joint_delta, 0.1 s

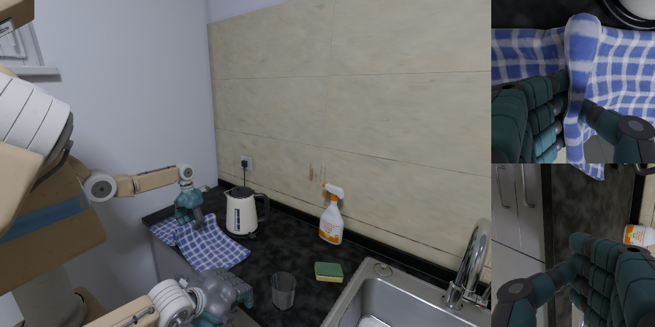R joints -39 6 118 20 -32 -10, 332 -315 919, 76 0 -65, 64 -9 76, 0, tips 0 -9 177, 43 6 182, 14 6 182, -14 6 182, -43 6 182. L joints 33 -3 56 6 -87 93, 560 104 876, -1 -11 -99, -14 -98 11, 0, tips 0 14 176, 43 -9 181, 14 -9 181, -14 -9 182, -43 -8 181. Torso joints 724. Camera -59 -652 1515, 76 55 -34, 58 -81 -3

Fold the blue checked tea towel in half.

R500500500499500501500t500496502i500500501m500504501r500504501l500500501 L495529551585453489500t500484493i500507497m500507497r500507497l500507497
